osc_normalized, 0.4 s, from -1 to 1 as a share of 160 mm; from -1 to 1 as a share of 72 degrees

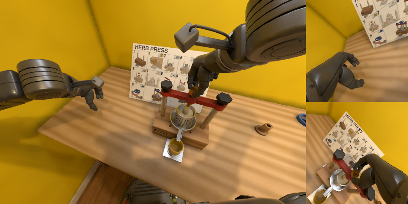R 339 -158 262, -2 1 -100, 100 -9 -2, 20, tips 13 28 124, 24 63 125, 6 62 124, -10 43 56, -22 42 51. L 419 201 143, 0 1 -100, -100 0 0, 52, tips 15 -13 125, 24 -80 126, 7 -80 125, -10 -40 66, -22 -40 60. Base. Head -5 45. Camera 104 -7 488, 65 -6 -76, -8 -100 0

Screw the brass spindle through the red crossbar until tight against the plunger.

[-0.002, -0.002, 0.002, 0.000, -0.002, -0.622, 0.89, 0.007, 0.008, 0.000, 0.000, 0.000, 0.000, 0.000, 0.000, 0.000, 0.000, 0.000, 0.000, 0.000, 0.000, 0.000, -0.002, 0.004, 0.000, 0.000, 0.000, 0.000, -0.07, 0.000, 0.000, 0.000, 0.000, 0.000, 0.000, 0.000, 0.000, 0.000, 0.000, 0.000, 0.000, 0.000, 0.000, 0.000, 0.000, 0.000, 0.000, 0.000, 0.000]
